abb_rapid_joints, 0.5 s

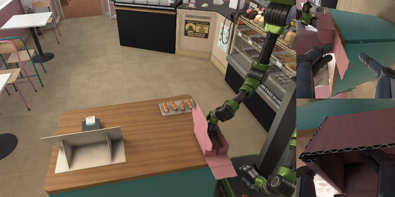R joints -34 -1 77 -43 -89 -42, 454 -95 24, 35 -1 -94, 2 100 0, 54, tips 0 -36 145, 12 35 147, -12 35 146. L joints 43 -4 69 27 -78 -123, 361 257 19, 31 -88 -37, -11 35 -93, 56, tips 0 37 146, 12 -36 147, -12 -35 147. Torso joints 782. Base. Camera 943 877 1123, -9 -78 -62, -99 15 -4
T_ROB_R: MoveAbsJ [-33.5,-0.6,77.3,-42.6,-88.9,-42.1], vmax, fine, tool0;
T_ROB_R: g_MoveTo 54.3;
T_ROB_R: Set_thumb [0.0,-36.0,145.1];
T_ROB_R: Set_index [11.5,35.5,146.5];
T_ROB_R: Set_middle [-11.5,35.3,146.4];
T_ROB_L: MoveAbsJ [43.1,-4.1,68.6,26.6,-78.1,-122.8], vmax, fine, tool0;
T_ROB_L: g_MoveTo 55.5;
T_ROB_L: Set_thumb [0.0,37.1,145.6];
T_ROB_L: Set_index [11.5,-35.5,147.0];
T_ROB_L: Set_middle [-11.5,-35.5,146.8];
Set_torso [781.6];
Set_base [0.0,0.0,0.0];

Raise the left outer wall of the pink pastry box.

T_ROB_R: MoveAbsJ [-34.3,0.5,74.1,-43.6,-88.8,-40.5], vmax, fine, tool0;
T_ROB_R: g_MoveTo 65.2;
T_ROB_R: Set_thumb [0.0,-36.0,145.2];
T_ROB_R: Set_index [11.5,55.9,148.5];
T_ROB_R: Set_middle [-11.5,35.6,146.5];
T_ROB_L: MoveAbsJ [36.0,-4.8,69.5,28.1,-75.3,-116.9], vmax, fine, tool0;
T_ROB_L: g_MoveTo 55.6;
T_ROB_L: Set_thumb [0.0,36.8,145.6];
T_ROB_L: Set_index [11.5,-35.7,147.0];
T_ROB_L: Set_middle [-11.5,-35.7,146.8];
Set_torso [780.6];
Set_base [0.0,0.1,0.0];
